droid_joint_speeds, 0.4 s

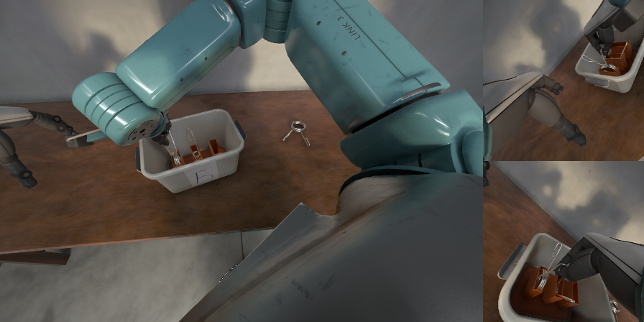R joints 125 18 -110 114 67 -93 129, 525 -85 178, 13 -1 -99, 85 -52 11, 0, tips 15 41 124, 17 50 125, 7 43 68. L joints 94 38 -61 102 77 -79 16, 565 112 236, 0 0 -100, -71 70 0, 96, tips 15 12 123, 21 -106 124, 4 -106 125. Torso joints 198. Base. Head -40 54. Camera 172 -47 491, 44 -38 -81, -65 -76 0

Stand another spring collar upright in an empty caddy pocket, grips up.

[-0.14, -0.10, -0.08, 0.13, -0.12, -0.05, 0.27, 1.00, 0.000, 0.000, 0.000, 0.000, 0.000, 0.000, 0.000, 0.000, 0.000, 0.00, 0.00, 0.00, 0.00, 0.00, 0.00, 0.00, 0.00, 0.000, 0.000, 0.000, 0.000, 0.000, 0.000, 0.000, 0.000, 0.000, 0.001, 0.000, 0.000, 0.000, 0.00, 0.00]
